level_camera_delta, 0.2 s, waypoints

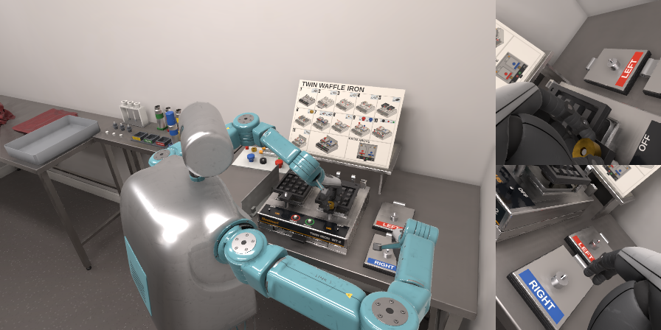R 357 796 688, 1 100 0, 29 0 96, 96, tips 15 -24 117, 21 117 118, 4 117 118. L 208 760 910, 0 100 0, -79 0 -62, 16, tips 20 -32 124, 26 -62 126, 4 -62 124. Base. Camera 909, -5 54 84, 100 9 0

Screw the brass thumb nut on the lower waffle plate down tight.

R500500500t499501500i500500500m500501500 L502500500500519500485t495480493i495514495m502509496 B500500500
